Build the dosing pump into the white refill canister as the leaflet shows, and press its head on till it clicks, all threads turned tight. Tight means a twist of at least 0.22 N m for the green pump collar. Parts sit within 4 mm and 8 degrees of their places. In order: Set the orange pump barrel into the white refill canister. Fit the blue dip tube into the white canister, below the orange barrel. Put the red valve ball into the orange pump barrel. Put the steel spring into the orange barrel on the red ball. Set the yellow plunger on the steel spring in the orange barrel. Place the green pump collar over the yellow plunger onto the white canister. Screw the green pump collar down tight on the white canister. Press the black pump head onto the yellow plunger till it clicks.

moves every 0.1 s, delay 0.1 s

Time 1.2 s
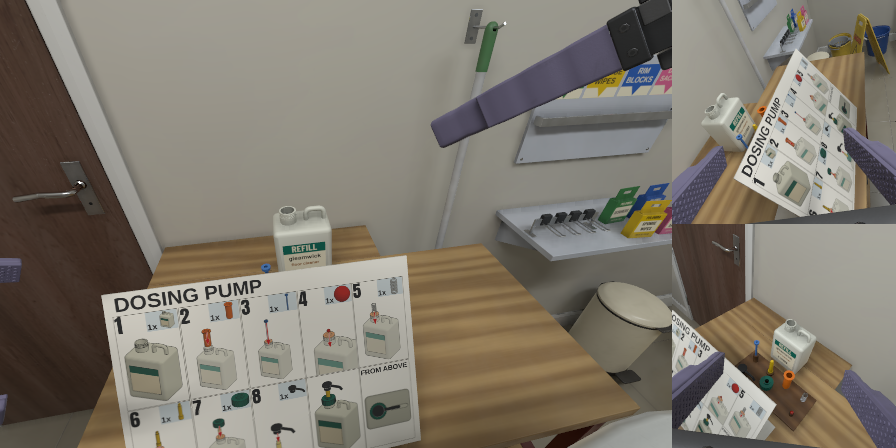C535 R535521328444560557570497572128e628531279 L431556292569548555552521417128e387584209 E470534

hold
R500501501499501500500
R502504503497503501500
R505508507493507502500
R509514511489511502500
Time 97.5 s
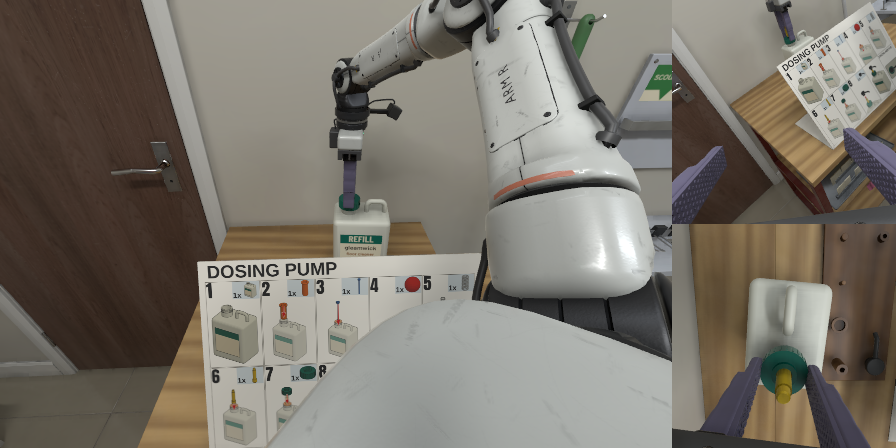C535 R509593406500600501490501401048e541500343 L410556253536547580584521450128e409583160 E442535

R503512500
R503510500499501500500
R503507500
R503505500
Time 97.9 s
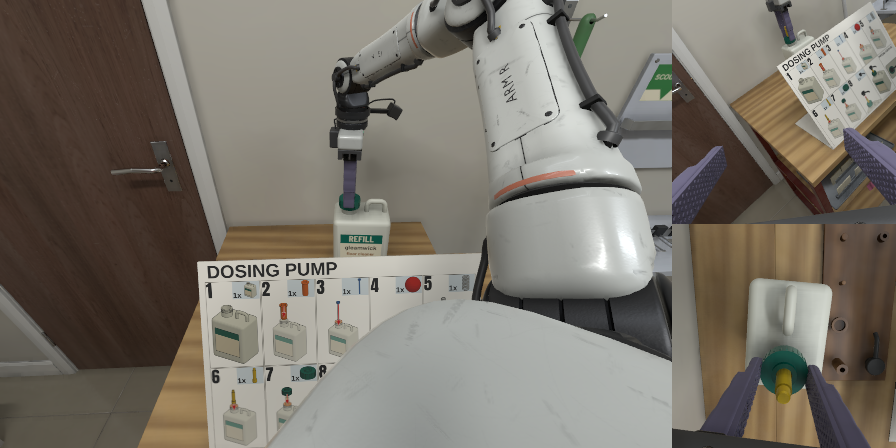C536 R509592405500600501490501401048e541499342 L410556253536547580584521450128e409583160 E442535

R502503500499500500500
R502501500499499500510
R501500500499500500509
hold
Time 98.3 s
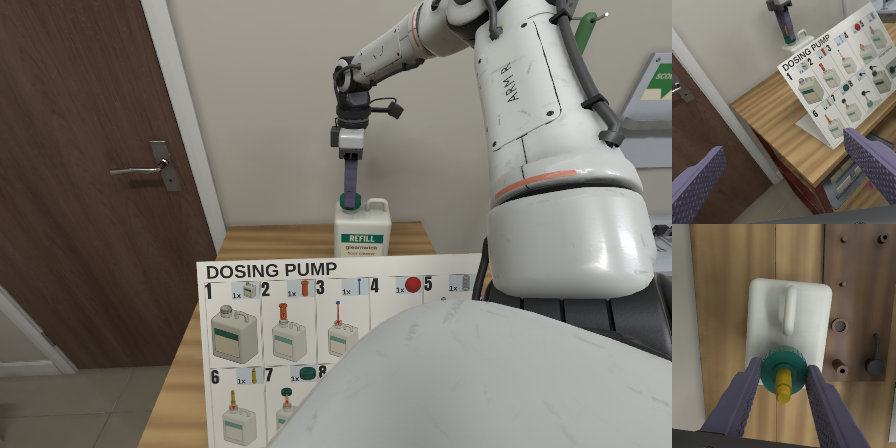C536 R510592405500600501490501401048e542499342 L410555253536548580584521450128e409583159 E442535

R500500499
hold
hold
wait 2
R500493500
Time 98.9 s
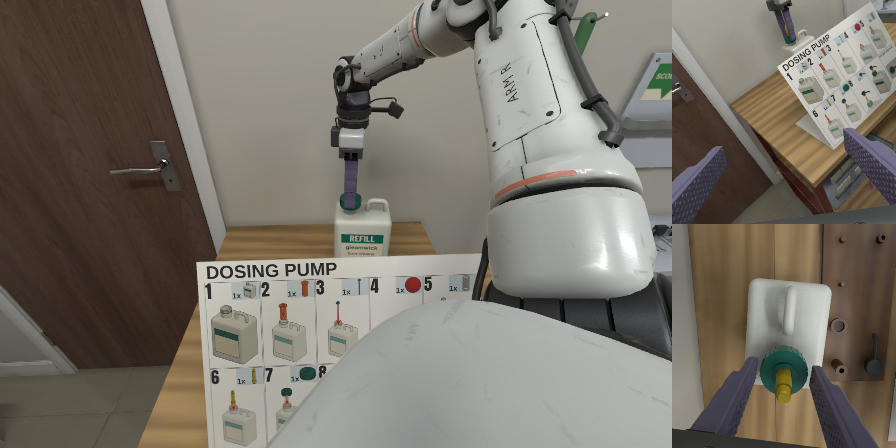C536 R510592405500600500490500401057e542499342 L410556253536548580584521450128e409583159 E442535

R500483500
R500470500
R500461498500499500500
R497459487500497499500e510486488
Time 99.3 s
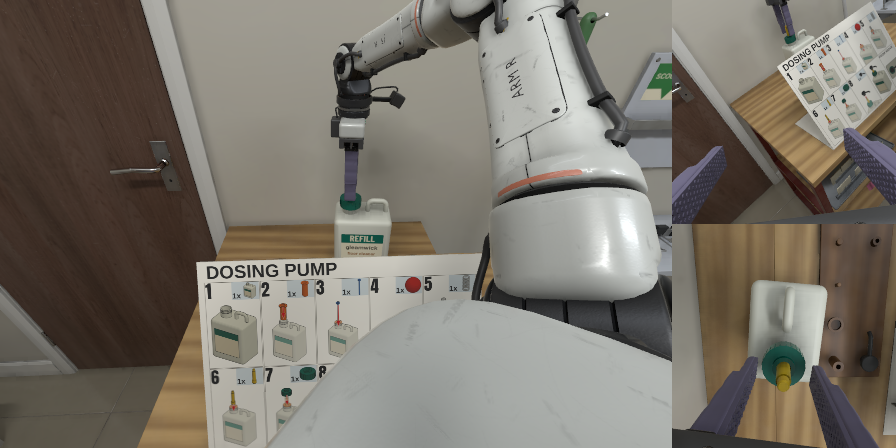C536 R510583405499600500490500401057e542495339 L410556253536548580584521450128e409583159 E442535

R493465473499495499497e522488487
R490482460499492500500e531491487
R488501452500491500500e528492486
R487518452500490500500
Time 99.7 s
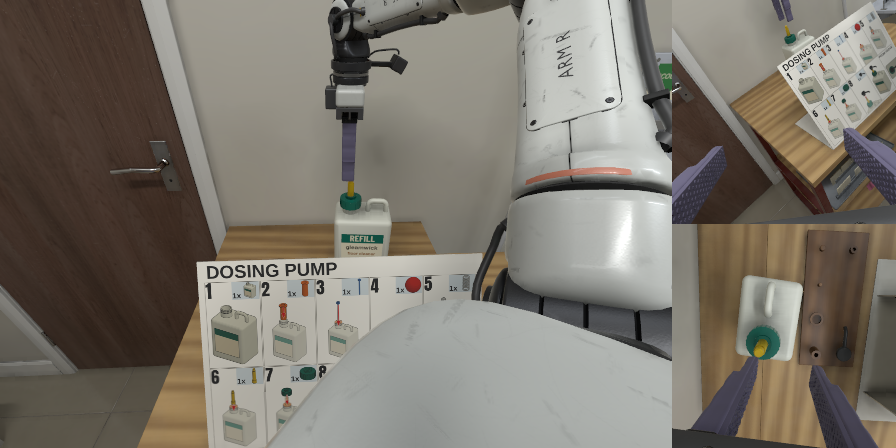C536 R507571394500600500497500400054e551491335 L410556253536548580584521450128e409583160 E442535

R488529456499489500500
R490538461499489500500
R491543466499489500500
R492546471499489500500
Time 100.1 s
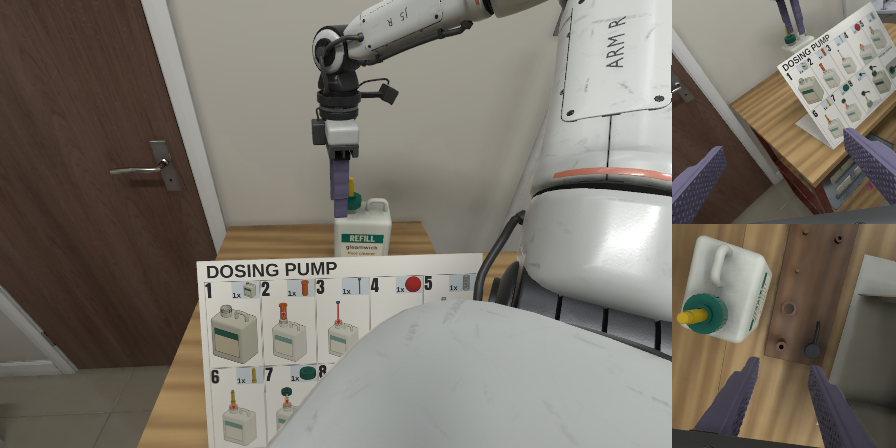C536 R501585373500600501515501401054e556489331 L410555253536548580584521450128e409583160 E442535

R493548475499489501500
R494551479499490501500
R496552482500491500500
R497548488500492500500
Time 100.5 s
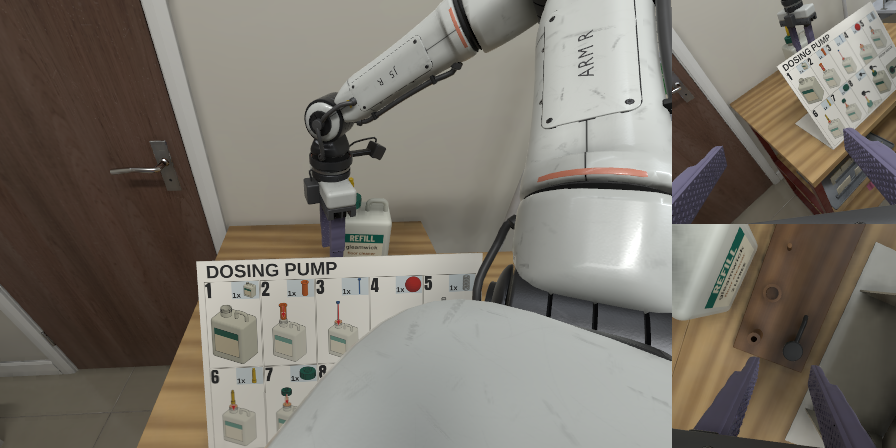C536 R498607363500600500531500405054e550494337 L410555253536548580584521450128e409583160 E442535

R498542493500494501500e486519516
R499531497500496501500
R500520499
R499509500
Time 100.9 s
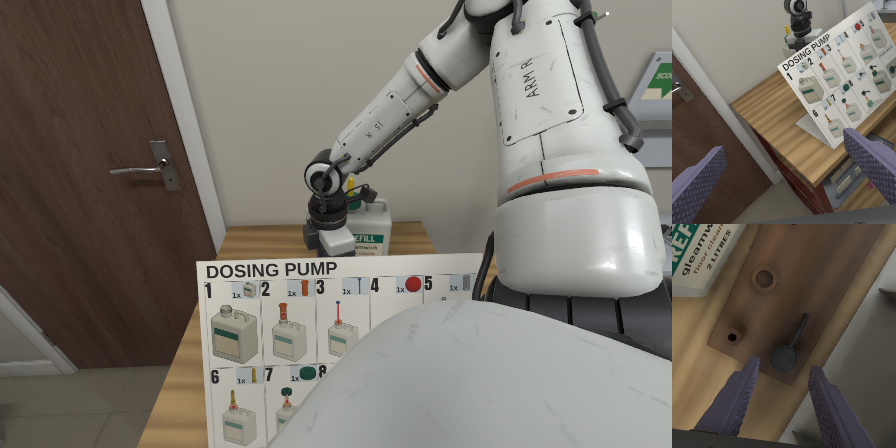C536 R498622360500600500538500408054e545499342 L410555253536548580584521450128e409583159 E442535

hold
hold
hold
R501505500
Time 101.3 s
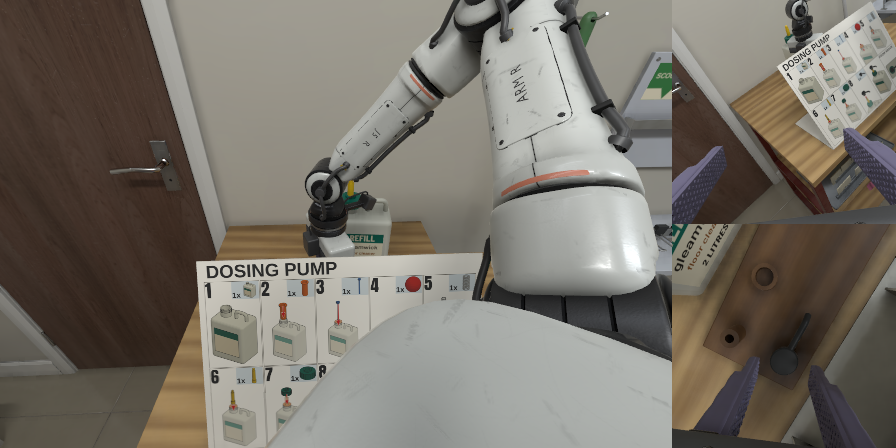C536 R497624360500600500539500408054e544501343 L410555253536548580584521450128e409583160 E442535

R501511500
R500518500
R500522500
R500519500
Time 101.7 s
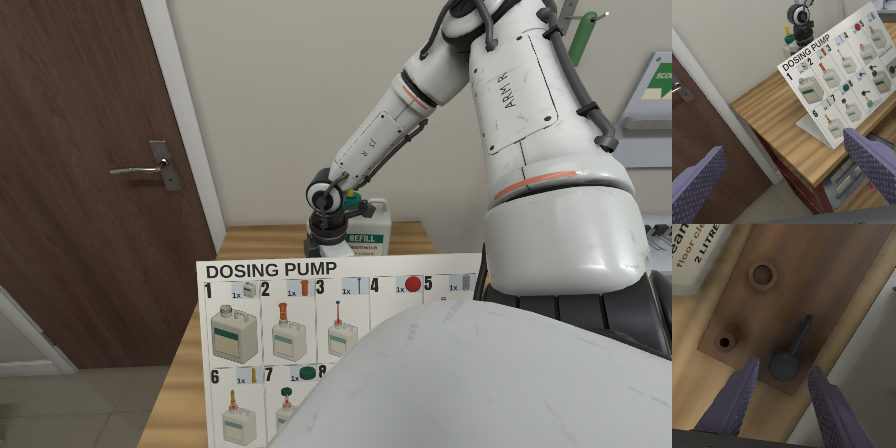C536 R498630360500600500539500408054e542503344 L410555253536548580584521450128e409583160 E442535

R500512500
R500506500
hold
hold
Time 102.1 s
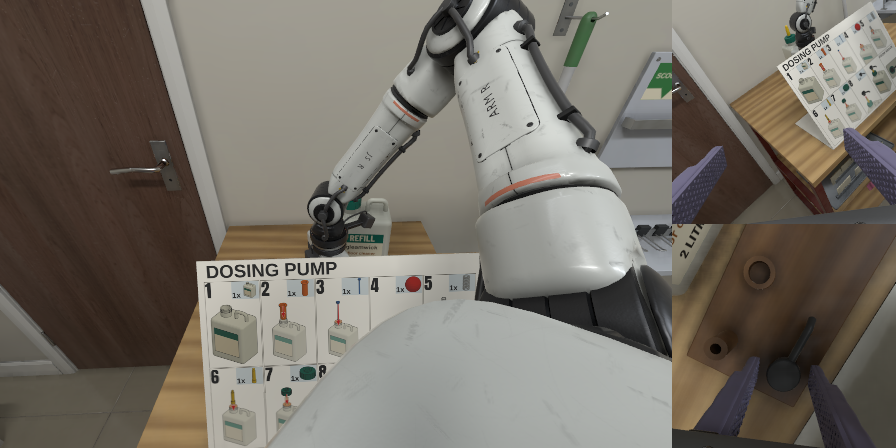C536 R498635360500600500539500408054e539506346 L410555253536548580584521450128e409583160 E442535

R500499500500500500472
hold
R500500500
hold
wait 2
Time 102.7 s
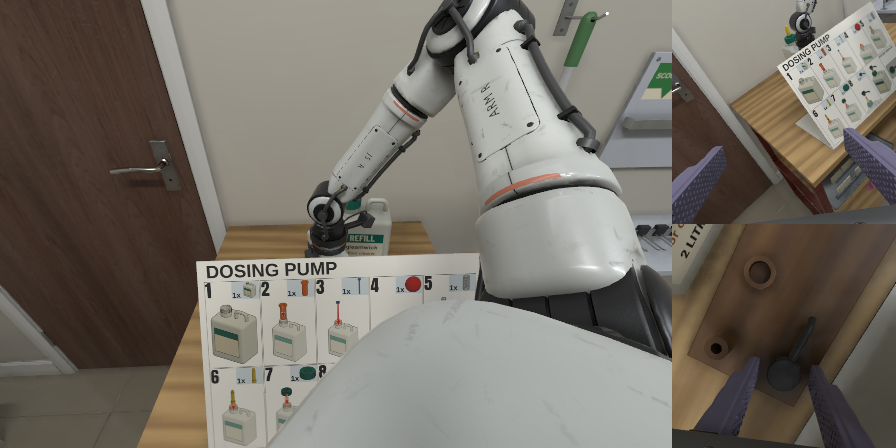C536 R498635360500600500539500408054e539506346 L410555253536548580584521450128e409583160 E442535

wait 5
R500500500500500500490
hold
hold
hold
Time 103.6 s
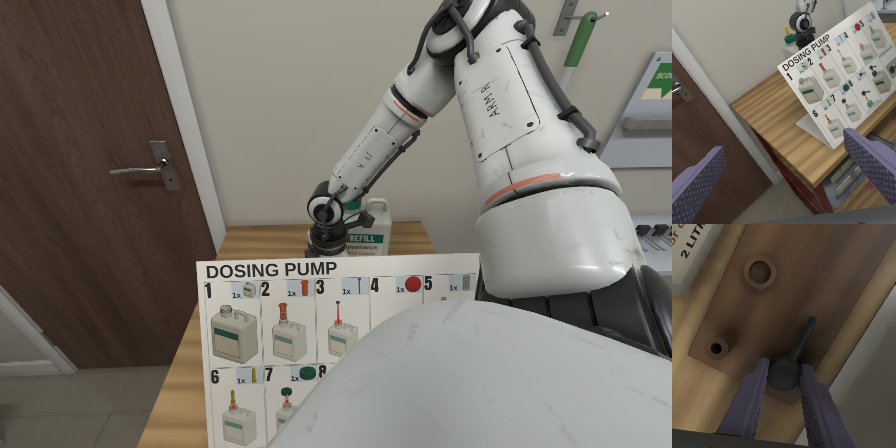C536 R498635360500600500539500408033e539506346 L410555253536548580584521450128e409583160 E442535

hold
R500492500
R500483500
R500470501
R501460503
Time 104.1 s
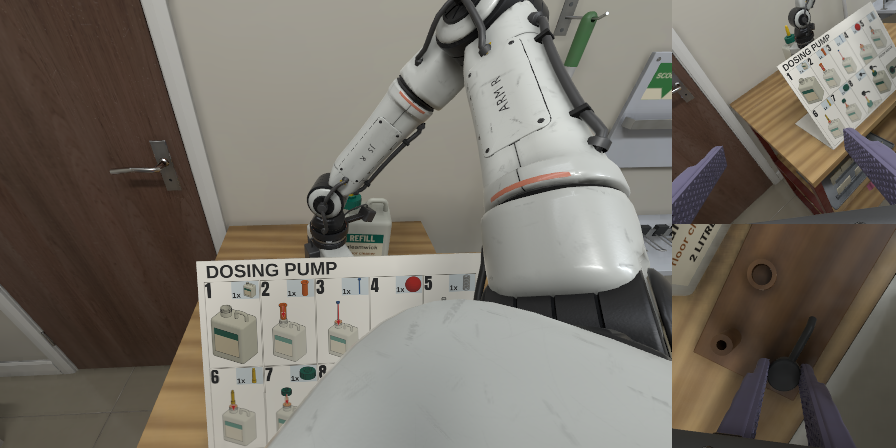C536 R498630360500600500539500408033e541504345 L410555253536548580584521450128e409583160 E442535

R502452508500501499500
R504449513500502499500
R505448517
R505449519499502500500
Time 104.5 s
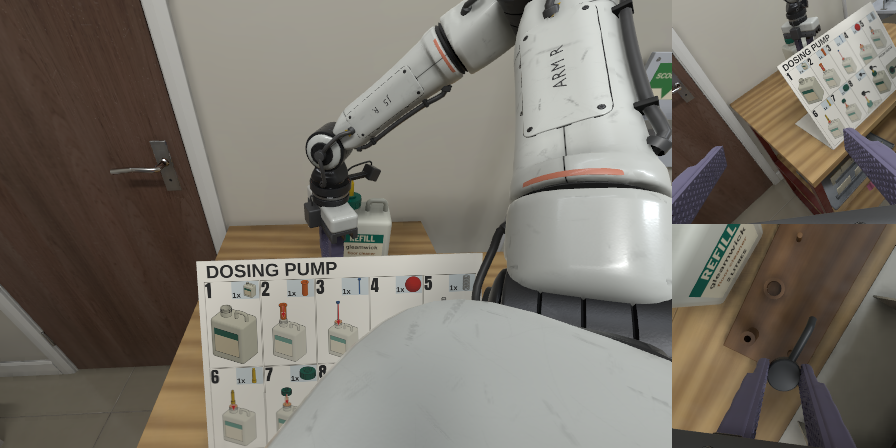C536 R499608364500600500537501407033e551496338 L410555253536548580584521450128e409583160 E442535

R505451522e516494491
R506452525500502499500e511495493
R507454528500502499500
R508455530500502500500
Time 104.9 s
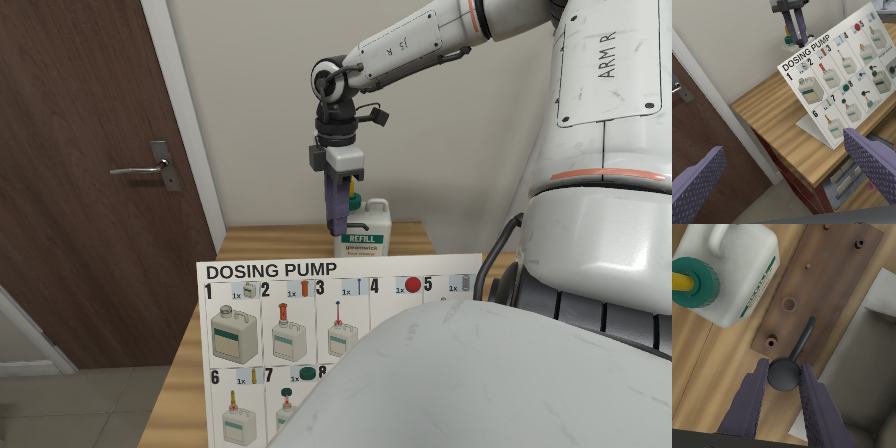C536 R501587374500600500534500406033e558493333 L410556253536548580584521450128e409583159 E442535

R509458534500502500500
R510462537
R511470542501502499500
R511480545
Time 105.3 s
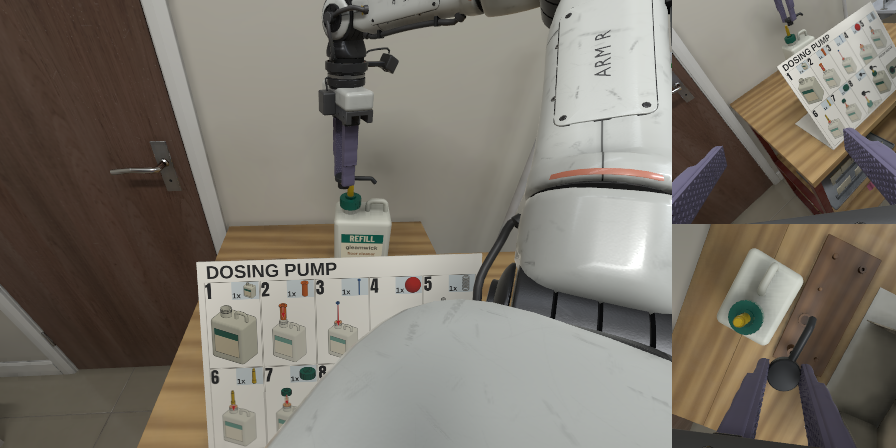C536 R506567392500600499531499405033e554493335 L410556253536548580584521450128e409583160 E442535

R510499540501502500500
R508515530
R504520517
R501516506
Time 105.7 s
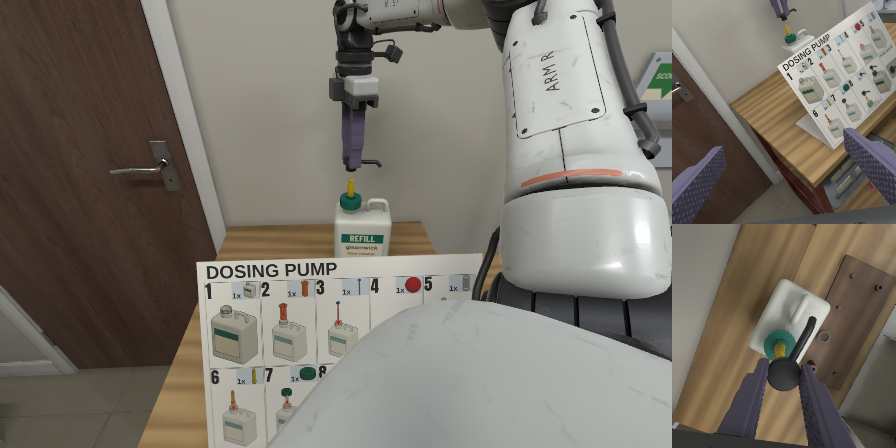C536 R510571405500600499530500405033e548499341 L410556253536548580584521450128e409583159 E442535

R500509500
hold
hold
hold
R500503501
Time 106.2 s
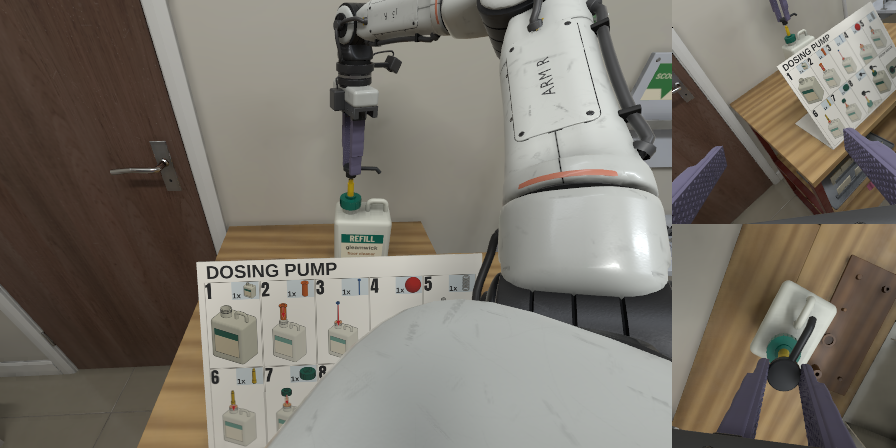C536 R510573405500600500530500405033e549499341 L410556253536548580584521450128e409583159 E442535

R501507501
R501510501499501500500
R500511500
R500512499499500500500
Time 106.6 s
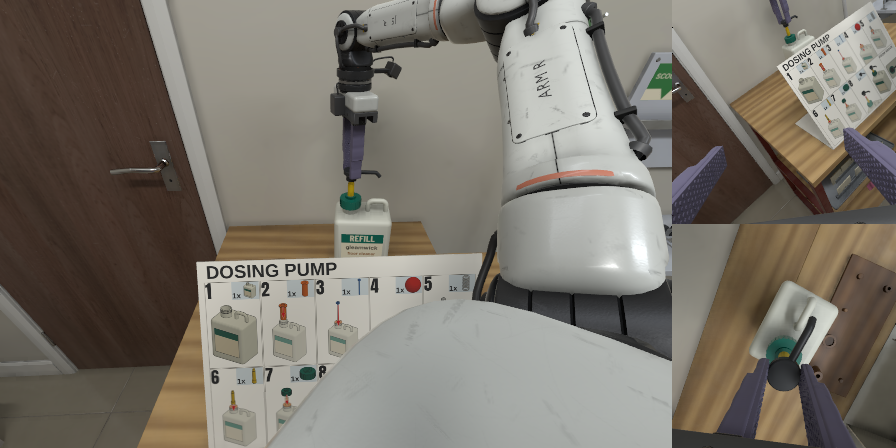C536 R510576405500600500529500404033e548500342 L410556253536548580584521450128e409583160 E442535

R501517499498500499500
R501519499497500499500
R502521499
R502522499
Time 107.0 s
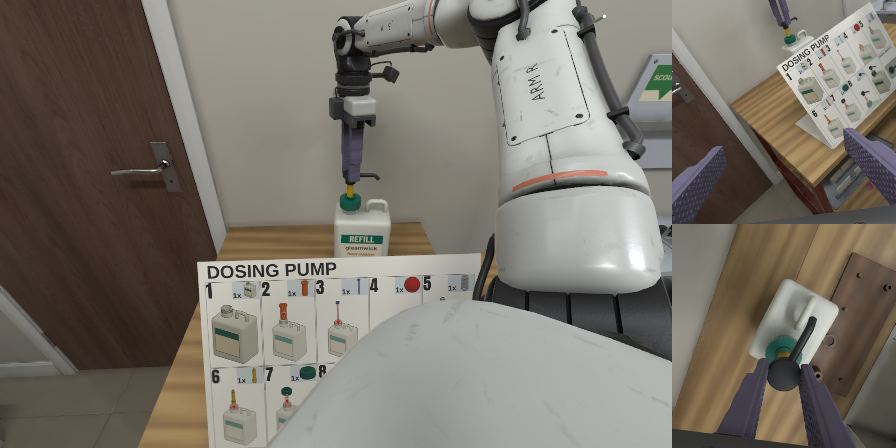C535 R509578406500600499529499404033e547502344 L410556253536547580584521450128e409584160 E442535

hold
hold
hold
R502513500
R502508500
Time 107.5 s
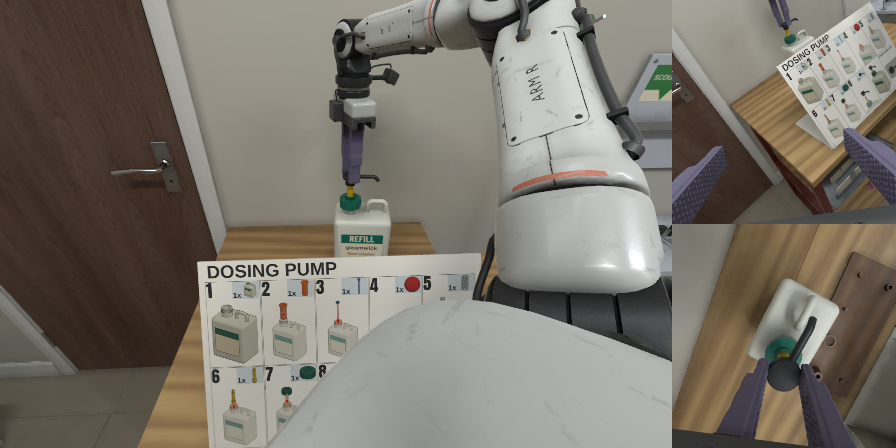C535 R509578406500600499529499404033e547502344 L410556253536547580584521450128e409583160 E442535

R501501500499500500500
R501495500501500500500
R501490501
R500488500501500500500
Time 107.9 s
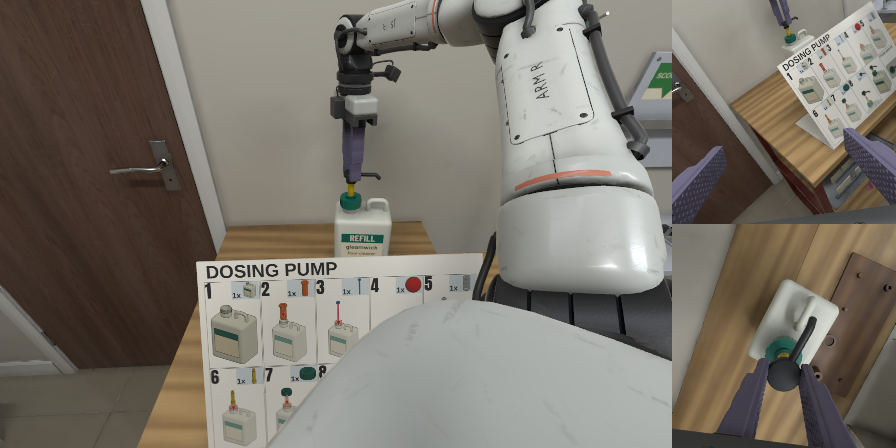C536 R510577405500600499529499404033e548501342 L410555253536548580584521450128e409583159 E442535

hold
hold
R500499501
hold
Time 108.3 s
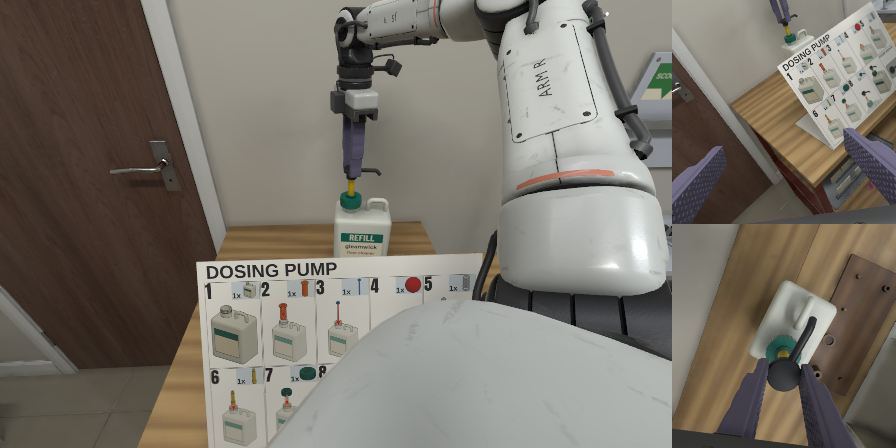C536 R510575405500600499529499404033e548500341 L410555253536548580584521450128e409583159 E442535

hold
R500502499
R500505499
R500506500
